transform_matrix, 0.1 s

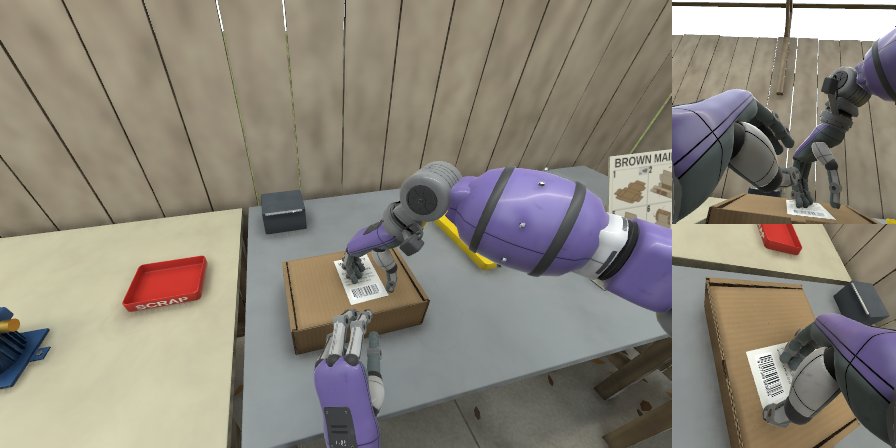R 536 -4 880, -7 -18 -98, 37 91 -19, 55, tips 15 12 124, 21 82 125, 4 81 125, -13 82 122. L 400 1 934, 97 -15 -18, -23 -50 -83, 24, tips 15 -27 124, 24 -66 126, 6 -66 125, -10 -40 66. Base. Head 8 37. Camera 184 13 1282, 79 12 -61, 15 -99 0
right matrix: -0.926 0.371 -0.068 0.536 0.377 0.909 -0.180 -0.004 -0.005 -0.193 -0.981 0.880; gripper: 0.055; thumb: 0.015 0.012 0.124; index: 0.021 0.082 0.125; middle: 0.004 0.081 0.125; ring: -0.013 0.082 0.122
left matrix: -0.030 -0.231 0.973 0.400 -0.852 -0.503 -0.146 0.001 0.523 -0.833 -0.181 0.934; gripper: 0.024; thumb: 0.015 -0.027 0.124; index: 0.024 -0.066 0.126; middle: 0.006 -0.066 0.125; ring: -0.010 -0.040 0.066
base: 0.000 0.000 0.000
head: 0.147 0.654

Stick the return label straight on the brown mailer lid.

right matrix: -0.927 0.368 -0.080 0.526 0.376 0.906 -0.194 -0.011 0.001 -0.210 -0.978 0.885; middle: 0.004 0.082 0.126
left matrix: -0.029 -0.232 0.972 0.400 -0.852 -0.503 -0.146 0.000 0.523 -0.833 -0.183 0.933; gripper: 0.025; thumb: 0.016 -0.027 0.124; ring: -0.010 -0.041 0.065
